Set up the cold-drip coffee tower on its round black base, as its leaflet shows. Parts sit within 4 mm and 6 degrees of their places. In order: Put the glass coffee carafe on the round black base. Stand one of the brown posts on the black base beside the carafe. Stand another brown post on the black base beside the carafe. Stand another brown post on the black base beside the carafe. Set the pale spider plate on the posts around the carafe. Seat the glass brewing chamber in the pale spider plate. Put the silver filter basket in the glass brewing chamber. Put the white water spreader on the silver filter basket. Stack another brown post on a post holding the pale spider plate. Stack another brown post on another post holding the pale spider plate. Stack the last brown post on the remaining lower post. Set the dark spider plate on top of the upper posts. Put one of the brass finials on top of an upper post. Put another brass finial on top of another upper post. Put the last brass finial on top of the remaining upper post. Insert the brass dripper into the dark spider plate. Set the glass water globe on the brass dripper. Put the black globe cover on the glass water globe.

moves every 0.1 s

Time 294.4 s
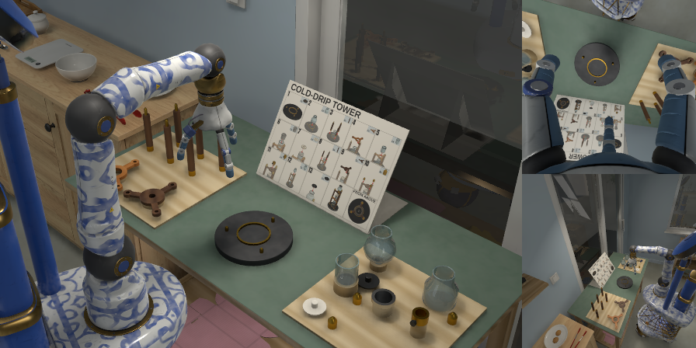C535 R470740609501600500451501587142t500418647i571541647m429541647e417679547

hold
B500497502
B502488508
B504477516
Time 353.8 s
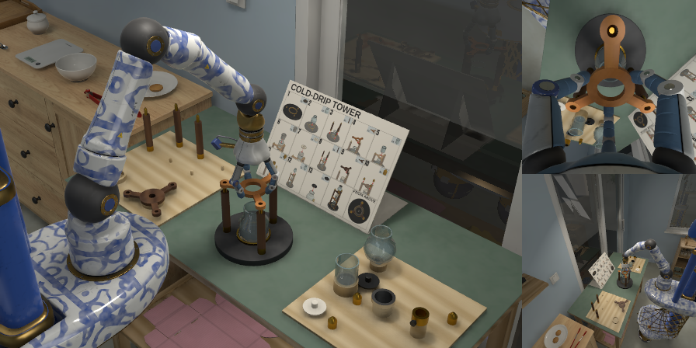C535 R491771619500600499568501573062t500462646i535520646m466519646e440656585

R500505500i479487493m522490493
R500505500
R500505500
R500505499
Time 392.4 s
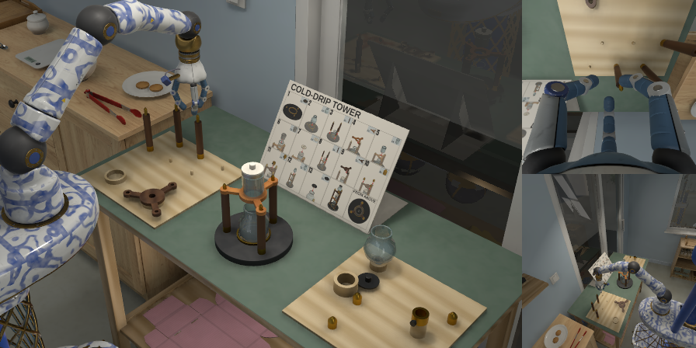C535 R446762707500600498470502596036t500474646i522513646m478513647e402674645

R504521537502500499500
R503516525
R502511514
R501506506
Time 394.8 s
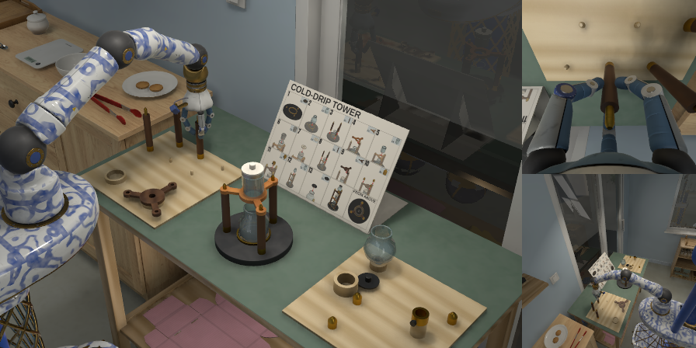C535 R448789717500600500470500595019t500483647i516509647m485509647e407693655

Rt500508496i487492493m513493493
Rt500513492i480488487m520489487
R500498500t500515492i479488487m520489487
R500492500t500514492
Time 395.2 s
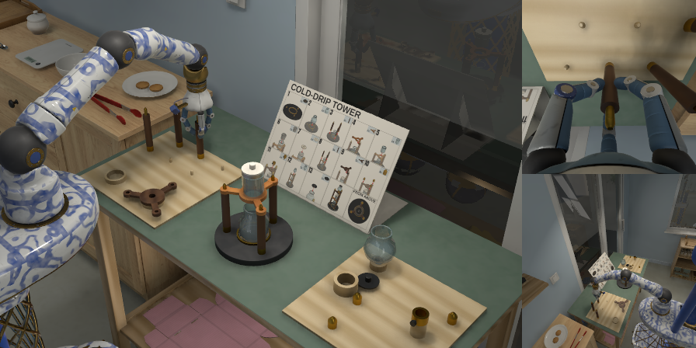C535 R449789717500600500470500595016t500485646i515508646m487507646e407693655

R501485499i480489488m519490489
R504476492
R510469484
R517467474
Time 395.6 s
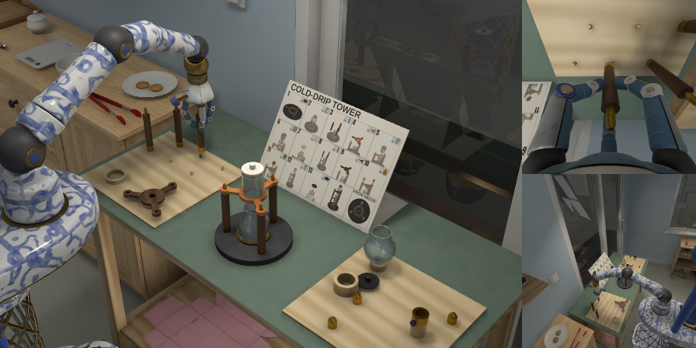C535 R451780714500600500470500596016t500485646i515508646m487508646e407687652

R523469466
R526472461
R527474459
R527476457
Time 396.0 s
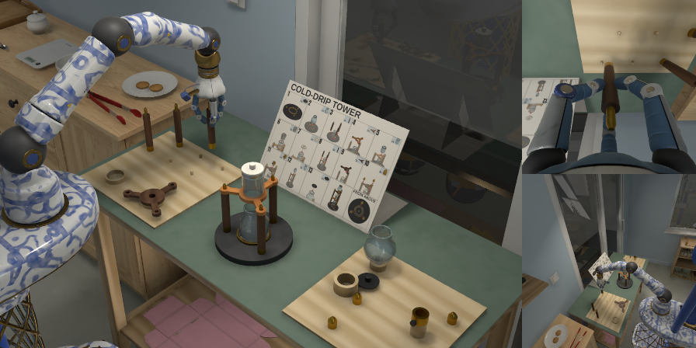C535 R461768698500600500470500596016t500485646i515508646m487508646e410678641

R527479457
R528480457
R528481458
R529481456
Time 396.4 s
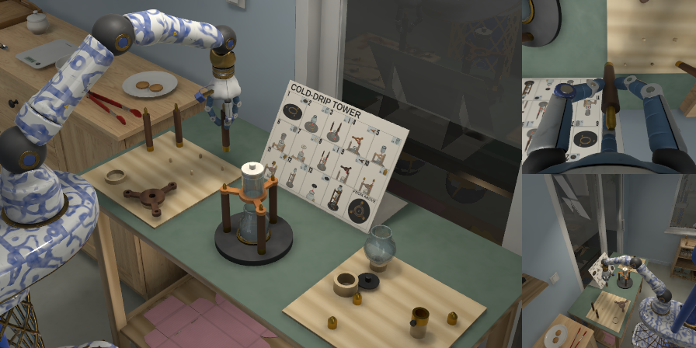C535 R473760680500600500470500596016t500485646i515508646m487508646e413673631

R529482456
R529483456
R529483456500500499500
R530484455
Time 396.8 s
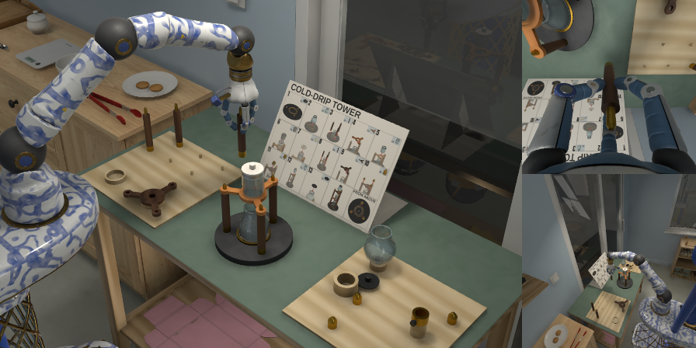C535 R483753664500600500470500596016t500485645i515508646m487508646e417671622

R530484455
R530486455t500513493i479490487
R529488457
R526491460
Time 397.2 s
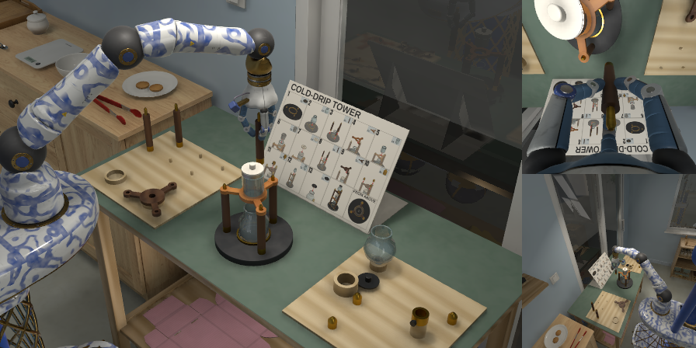C535 R497747643500600500471500596016t500485645i515509646m486508646e422674614

R522494467
R515498477
R509500486
hold
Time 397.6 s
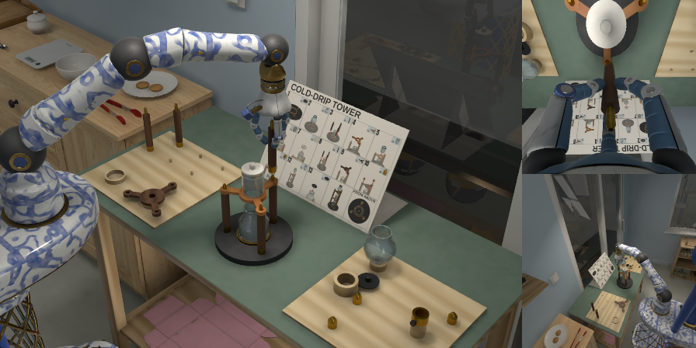C535 R504745633500600500471500596016t500485645i515509646m486507646e427678610

R501500498
hold
Rm520491488
hold
hold
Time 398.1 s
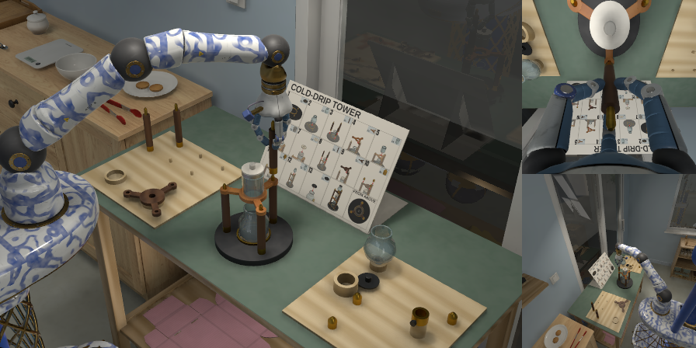C535 R505745632500600500471500596016t500485645i515509646m487508646e427678610

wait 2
R500501500
R500503501
R500505501
R499505500501500501500
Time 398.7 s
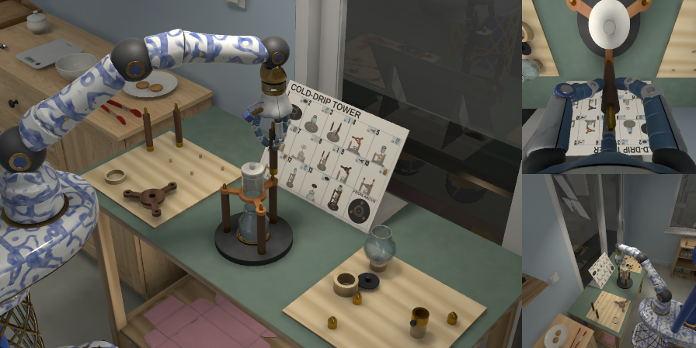C535 R505747633500600500471500596016t500485645i515509646m487508646e427678610

R499505500
R500504499
R500504500
R500505500
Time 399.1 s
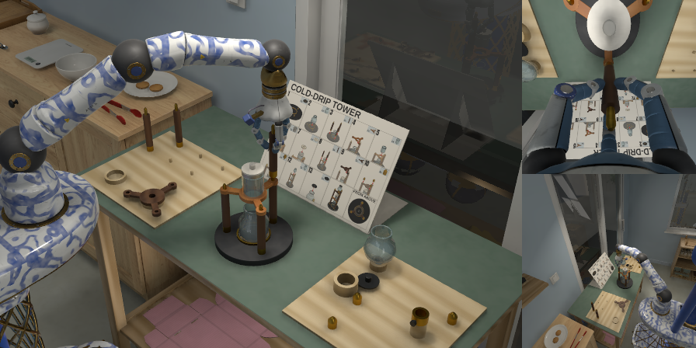C535 R505749633499600501471499596016t500485645i515509646m487508646e427679610

R500505500
R500504500
R500504500
R500504500
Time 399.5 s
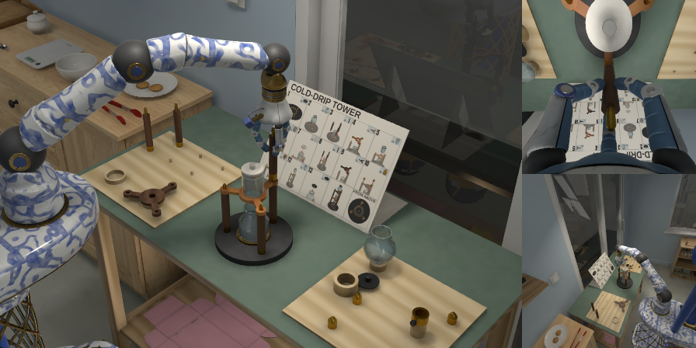C535 R505751633499600501471499596016t500485645i515509646m487508646e428679610

R499505500
R499504500
R500503500
R500500500t500513494m520492489
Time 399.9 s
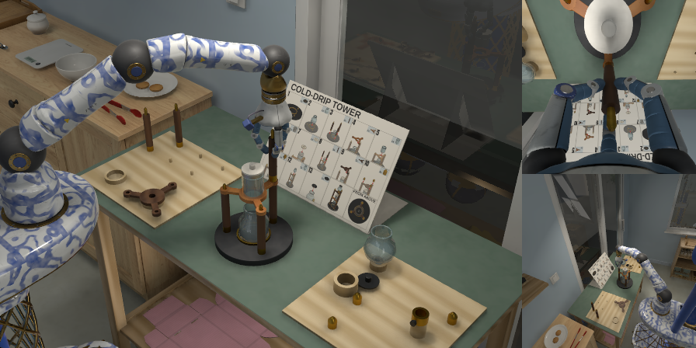C535 R505752633500600501471499596016t500485645i515509646m487508646e428679610

R500499500
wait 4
Rt500507497i488494494m512495495
Rt500501500i499499500m501499500
Rt500499500i501500500m499500500
Rt500499500i501501500m499501500
Rt500498499i501501499m499501499
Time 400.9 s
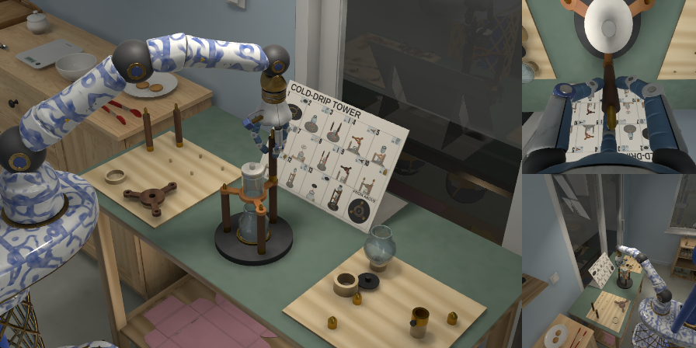C535 R505752633499600501471499596021t500483646i517510646m485509646e428679610

Rm499501499
hold
hold
R500497500t500496500i503502500m496502500
R500490500t500495501m495503501
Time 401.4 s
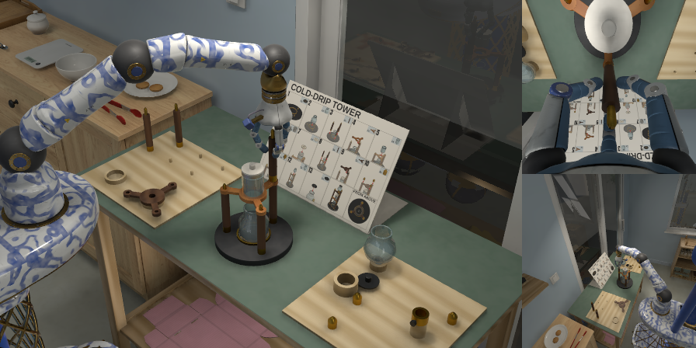C535 R505751633499600501471499596026t500480645i519511646m482510646e428679610

R500478500t500495501
R500464500i502501501
R498456503t500497500i502501500m497501500
R493456507t500498500i502501500m498501500
